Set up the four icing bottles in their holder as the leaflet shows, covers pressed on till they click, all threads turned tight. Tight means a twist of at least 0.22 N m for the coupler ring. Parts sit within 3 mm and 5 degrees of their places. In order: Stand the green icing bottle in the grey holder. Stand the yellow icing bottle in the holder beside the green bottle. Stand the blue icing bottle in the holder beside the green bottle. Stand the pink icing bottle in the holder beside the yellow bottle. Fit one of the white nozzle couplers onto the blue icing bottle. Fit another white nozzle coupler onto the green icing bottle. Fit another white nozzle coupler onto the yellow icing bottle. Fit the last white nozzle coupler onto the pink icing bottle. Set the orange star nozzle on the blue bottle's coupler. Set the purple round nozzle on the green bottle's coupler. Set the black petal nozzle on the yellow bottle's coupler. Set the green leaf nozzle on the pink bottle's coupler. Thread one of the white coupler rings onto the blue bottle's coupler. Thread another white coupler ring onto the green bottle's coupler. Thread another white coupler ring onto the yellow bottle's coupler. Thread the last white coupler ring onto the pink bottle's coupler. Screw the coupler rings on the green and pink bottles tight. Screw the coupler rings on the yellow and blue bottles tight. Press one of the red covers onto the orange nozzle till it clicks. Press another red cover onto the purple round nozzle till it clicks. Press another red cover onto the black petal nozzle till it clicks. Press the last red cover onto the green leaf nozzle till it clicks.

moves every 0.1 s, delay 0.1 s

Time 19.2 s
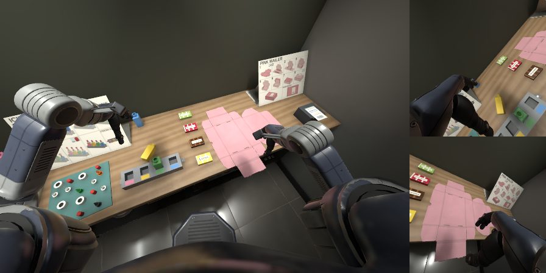C555 R559616329500600499514501599068t515505625i524588625m506589625r490541566l479539560e603606257 L425595335500600500507500400096t515512623i521394624m504394625r487393622l472396602e380589264

B509472482
B507480487
B504488492
hold
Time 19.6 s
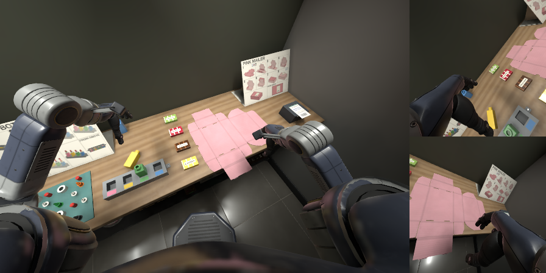C554 R559616329500600499514501599068t515505625i524588625m506589625r490541566l479539560e603606257 L425595335500600500507500400096t515512623i521394624m504394625r487393622l472396602e379589264

hold
hold
hold
hold
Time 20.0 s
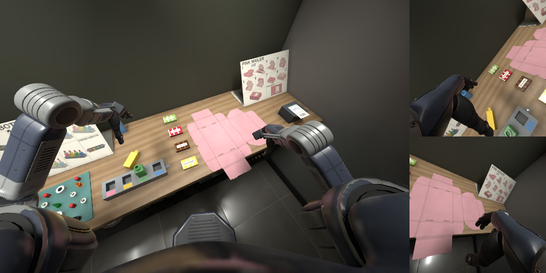C554 R560615329500600499514501599068t515505625i524588625m506589625r490541566l479539560e605606258 L426595335500600500507500400096t515512623i521394624m504394625r487393622l472396602e381589265

hold
hold
hold
hold
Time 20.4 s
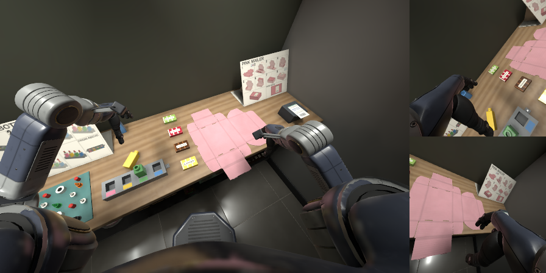C554 R559616329500600499514501599068t515505625i524588625m506589625r490541566l479539560e604606257 L426595335500600500507500400096t515512623i521394624m504394625r487393622l472396602e380589265

hold
Li501500500r500505501
Lm501500500r500528499l501515506
Li502500500m502500500r501560477l505546502
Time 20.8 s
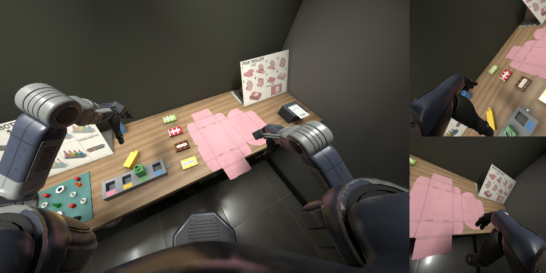C554 R559616329500600499514501599068t515505625i524588625m506589625r490541566l479539560e604606257 L426595335500600500507500400096t515512623i522395624m504394625r487403623l472399604e381589265

Lr502558452l507563477
Lr505533448l506546454
Lr502507469l503517460
Ll501500479
